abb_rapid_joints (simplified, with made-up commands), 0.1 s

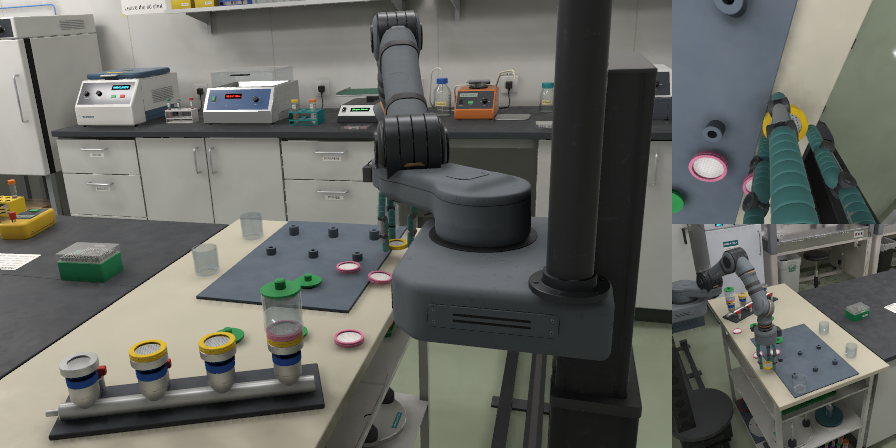R joints 37 34 49 95 -10 41 -52, 316 -479 44, 1 -1 -100, -50 -87 0, 52. Torso joints 771. Base. Camera -51 910 564, 33 -89 -31, -94 -33 -6
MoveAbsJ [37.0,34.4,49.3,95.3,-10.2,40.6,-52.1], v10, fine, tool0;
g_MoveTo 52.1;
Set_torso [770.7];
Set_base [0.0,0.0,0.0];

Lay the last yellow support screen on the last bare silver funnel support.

MoveAbsJ [36.7,34.5,48.9,95.8,-10.2,40.8,-51.9], v40, fine, tool0;
g_MoveTo 42.5;
Set_base [0.0,-0.2,0.0];
